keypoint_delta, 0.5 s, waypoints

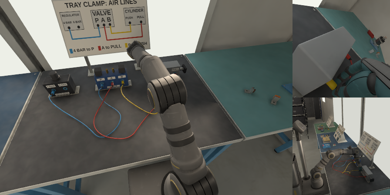R 58 496 572, 1 100 0, 98 -1 20, 0, tips 11 35 105, 19 52 106, 2 42 106. Base. Head -12 49. Camera 554, 0 75 66, 100 0 0

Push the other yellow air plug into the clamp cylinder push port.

R499495496468501493530500507t502483499i499509499m501520499 B500500500
